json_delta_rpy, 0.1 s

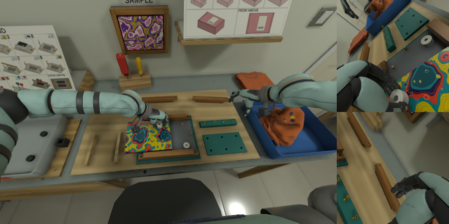R 422 -330 169, 0 0 -100, 94 34 0, 70, tips 13 -2 105, 17 81 106, 4 80 105. L 409 5 83, -1 1 -100, -26 97 1, 20, tips 13 -23 104, 18 -54 105, 4 -56 105. Base. Camera 124 -8 580, 58 -5 -81, -8 -100 1

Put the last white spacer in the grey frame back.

{"left": {"position": {"x": 4.2, "y": -22.7, "z": -0.6}, "rotation": {"roll": 0.0, "pitch": 0.0, "yaw": -2.9}, "grip": 0.06}}
